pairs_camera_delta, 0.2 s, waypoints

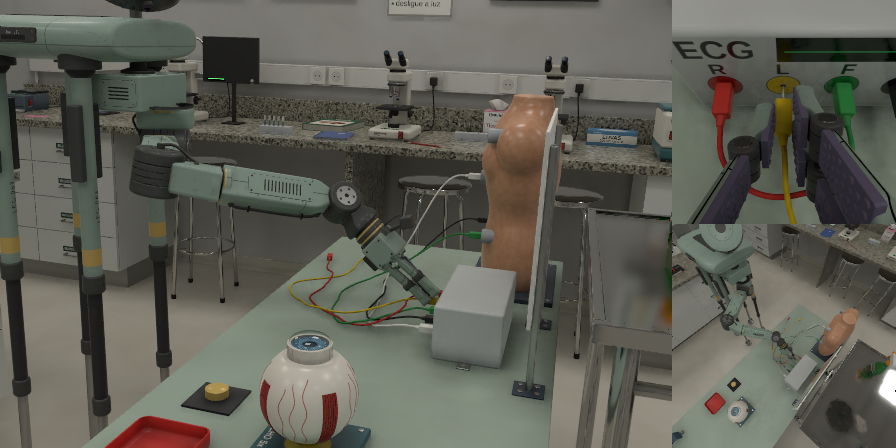R 182 132 1431, 70 71 -6, -31 24 -92, 12. Base. Camera 1294, 3 -97 -25

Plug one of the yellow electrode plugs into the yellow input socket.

position x=+3 y=+0 z=+0 grip=-12 | base forward=+0 left=+0 turn_left=+0.0
